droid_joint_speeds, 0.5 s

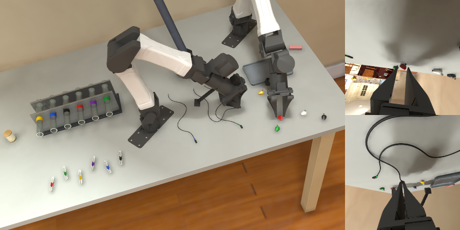R joints 44 -10 140 10 91 -1, 293 -78 36, 47 44 -77, -70 72 -2, 5. L joints 38 25 108 2 81 -9, 433 -21 19, 45 -56 -70, 78 63 0, 23. Camera 829 -808 1126, -50 40 -77, 76 62 -17

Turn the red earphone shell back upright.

[0.00, 0.00, 0.00, 0.00, 0.00, 0.00, 1.00, 0.01, 0.02, 0.02, -0.06, 0.02, 0.00, 0.69]
